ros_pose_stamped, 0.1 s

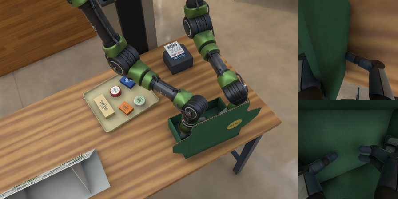R 523 15 16, 3 39 -92, 6 92 39, 46, tips 0 -32 130, 12 31 131, -12 31 131. L 537 172 2, 0 -27 -96, 8 96 -27, 6, tips 0 0 127, 12 -23 130, -12 -22 130. Base. Camera 940 -319 1141, -51 17 -84, 46 88 -10
right_pose: {position: {x: 0.5231, y: 0.0155, z: 0.0165}, orientation: {x: 0.032, y: 0.979, z: 0.199, w: 0.011}}
right_gripper: {position: 0.0457}
right_thumb: {thumb_x: 0.0000, thumb_y: -0.0322, thumb_z: 0.1296}
right_index: {index_x: 0.0115, index_y: 0.0305, index_z: 0.1306}
right_middle: {middle_x: -0.0115, middle_y: 0.0306, middle_z: 0.1307}
left_pose: {position: {x: 0.5365, y: 0.1720, z: 0.0021}, orientation: {x: 0.039, y: 0.990, z: -0.137, w: 0.004}}
left_gripper: {position: 0.0056}
left_thumb: {thumb_x: 0.0000, thumb_y: 0.0000, thumb_z: 0.1270}
left_index: {index_x: 0.0115, index_y: -0.0228, index_z: 0.1304}
left_middle: {middle_x: -0.0115, middle_y: -0.0225, middle_z: 0.1301}
base: {forward: 0.0000, left: 0.0000, turn_left: 0.000}

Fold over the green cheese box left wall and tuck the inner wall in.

right_pose: {position: {x: 0.5199, y: 0.0139, z: 0.0044}, orientation: {x: 0.033, y: 0.978, z: 0.207, w: 0.005}}
right_gripper: {position: 0.0609}
right_thumb: {thumb_x: 0.0000, thumb_y: -0.0497, thumb_z: 0.1346}
right_index: {index_x: 0.0115, index_y: 0.0308, index_z: 0.1305}
right_middle: {middle_x: -0.0115, middle_y: 0.0304, middle_z: 0.1306}
left_pose: {position: {x: 0.5339, y: 0.1694, z: -0.0141}, orientation: {x: 0.038, y: 0.990, z: -0.138, w: -0.005}}
left_gripper: {position: 0.0026}
left_thumb: {thumb_x: 0.0000, thumb_y: -0.0015, thumb_z: 0.1276}
left_index: {index_x: 0.0115, index_y: -0.0198, index_z: 0.1295}
left_middle: {middle_x: -0.0115, middle_y: -0.0214, middle_z: 0.1299}
base: {forward: 0.0002, left: -0.0001, turn_left: 0.000}
